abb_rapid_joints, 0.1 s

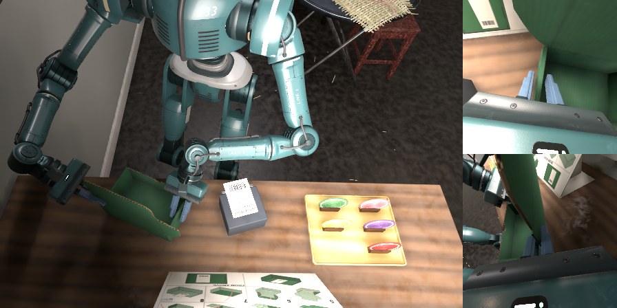R joints 47 28 -41 71 97 -75 -69, 549 -91 146, 2 82 -58, 100 -2 -1, 7. L joints 37 31 -64 108 12 -75 60, 500 97 64, 64 -7 -77, -11 -99 -1, 24. Torso joints 427. Base. Camera 755 301 939, -50 -12 -86, -30 95 5
T_ROB_R: MoveAbsJ [47.0,28.3,-41.0,70.9,97.2,-74.9,-69.2], vmax, fine, tool0;
T_ROB_R: g_MoveTo 6.8;
T_ROB_L: MoveAbsJ [36.8,31.1,-64.3,107.7,12.2,-74.8,60.1], vmax, fine, tool0;
T_ROB_L: g_MoveTo 24.0;
Set_torso [427.3];
Set_base [0.0,0.0,0.0];

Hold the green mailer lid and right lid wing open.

T_ROB_R: MoveAbsJ [47.0,28.3,-41.1,70.8,97.1,-74.8,-69.1], vmax, fine, tool0;
T_ROB_R: g_MoveTo 0.0;
T_ROB_L: MoveAbsJ [38.3,32.8,-62.7,114.6,14.7,-80.7,60.2], vmax, fine, tool0;
Set_base [0.0,-0.1,0.0];
